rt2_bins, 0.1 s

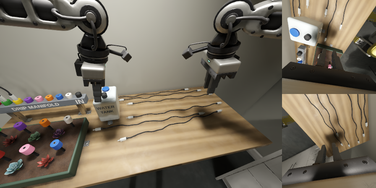R 412 -248 227, 2 -20 -98, 100 -9 4, 20. L 367 142 227, -5 19 -98, -96 -26 0, 20. Base. Head 0 40. Camera 125 0 438, 77 0 -64, 0 -100 0

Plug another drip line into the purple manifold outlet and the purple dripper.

0 134 113 117 118 128 136 208 125 123 118 138 131 129 208 128 128 128 128 128
